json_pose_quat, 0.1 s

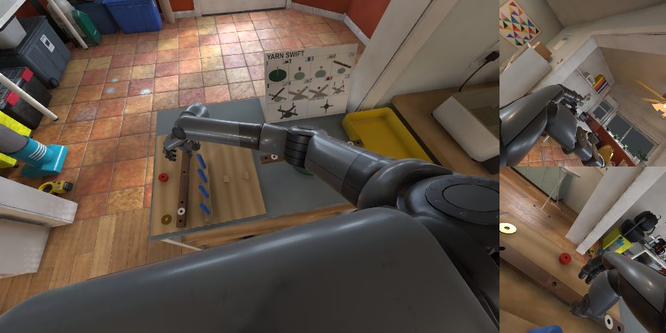R 550 165 78, 0 1 -100, 14 99 1, 45, tips 17 16 124, 26 77 124, 6 78 125, -15 78 121. L 437 461 692, 99 -13 1, -13 -96 -23, 96, tips 17 13 122, 29 -106 123, 6 -107 125, -18 -107 121. Base. Head -13 62. Camera 113 -14 698, 46 -11 -88, -23 -97 0
{"right": {"position": [0.550, 0.165, 0.078], "rotation": [0.002, -0.069, -0.998, -0.004], "gripper": 0.045, "thumb": [0.017, 0.016, 0.124], "index": [0.026, 0.077, 0.124], "middle": [0.006, 0.078, 0.125], "ring": [-0.015, 0.078, 0.121]}, "left": {"position": [0.437, 0.461, 0.692], "rotation": [0.037, -0.692, 0.130, -0.709], "gripper": 0.096, "thumb": [0.017, 0.013, 0.122], "index": [0.029, -0.106, 0.123], "middle": [0.006, -0.107, 0.125], "ring": [-0.018, -0.107, 0.121]}, "base": [0.000, 0.000, 0.000], "head": [-0.234, 1.075]}

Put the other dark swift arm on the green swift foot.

{"right": {"position": [0.550, 0.165, 0.073], "rotation": [0.000, -0.064, -0.998, -0.006], "gripper": 0.044}, "left": {"position": [0.437, 0.460, 0.692]}}
